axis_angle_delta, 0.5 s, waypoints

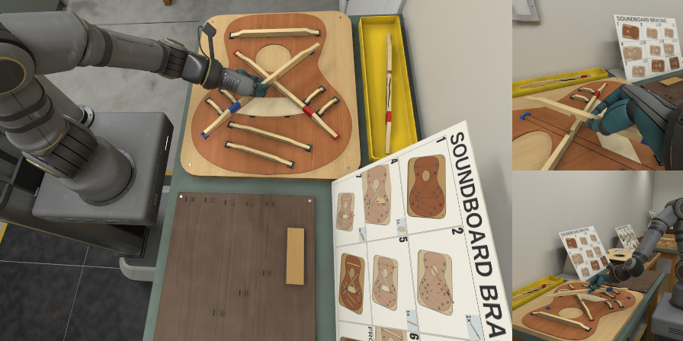R 436 215 52, 51 51 -69, 72 -69 2, 1, tips 13 29 104, 13 48 105, 5 37 60. Base. Camera 506 -247 641, -11 38 -92, 99 6 -10

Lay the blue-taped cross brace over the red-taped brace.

position: -1.3 1.6 -1.3; rotation: 0.02 0.18 -0.98 1.6; gripper: 0.0; thumb: 0.0 0.1 -0.1; index: 0.0 -0.2 0.0; middle: 0.0 0.0 0.0
base: 0.0 0.0 0.0
